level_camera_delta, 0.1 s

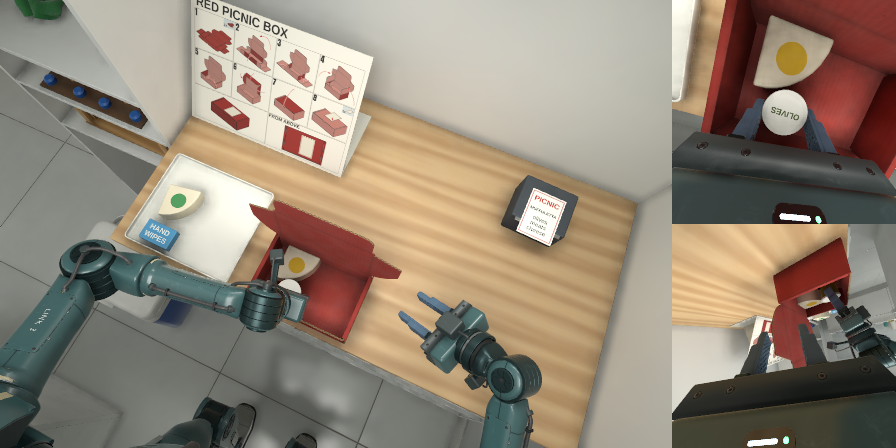R 145 807 127, -57 58 58, -72 -1 -70, 40. L -102 924 174, 10 95 29, 94 0 -33, 54. Base. Camera 967, 0 94 34, 100 0 0

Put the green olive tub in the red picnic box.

R500500500 L500510500500500500515 B500500500
